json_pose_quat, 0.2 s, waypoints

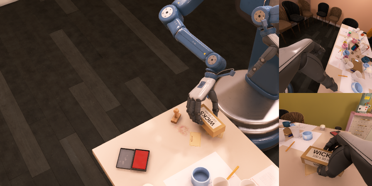R 698 261 76, 17 52 -84, 99 -6 16, 71, tips 21 16 176, 30 109 178, 5 108 178, -18 106 173, -39 110 155. L 535 429 369, 65 24 -72, 52 -83 19, 136, tips 21 15 175, 30 -148 177, 6 -149 178, -18 -150 173, -40 -147 146. Camera 1568 1047 1508, -36 -58 -73, -82 57 -5
{"right": {"position": [0.698, 0.261, 0.076], "rotation": [0.132, -0.684, -0.673, -0.251], "gripper": 0.071, "thumb": [0.021, 0.016, 0.176], "index": [0.030, 0.109, 0.178], "middle": [0.005, 0.108, 0.178], "ring": [-0.018, 0.106, 0.173], "little": [-0.039, 0.110, 0.155]}, "left": {"position": [0.535, 0.429, 0.369], "rotation": [0.014, -0.882, -0.288, -0.373], "gripper": 0.136, "thumb": [0.021, 0.015, 0.175], "index": [0.030, -0.148, 0.177], "middle": [0.006, -0.149, 0.178], "ring": [-0.018, -0.150, 0.173], "little": [-0.040, -0.147, 0.146]}}

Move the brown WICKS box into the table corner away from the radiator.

{"right": {"position": [0.658, 0.231, 0.070], "rotation": [0.136, -0.682, -0.676, -0.245], "gripper": 0.056, "thumb": [0.021, 0.023, 0.176], "index": [0.030, 0.106, 0.177], "middle": [0.006, 0.107, 0.177], "ring": [-0.017, 0.105, 0.173]}, "left": {"position": [0.535, 0.428, 0.369], "rotation": [0.015, -0.882, -0.288, -0.373]}}
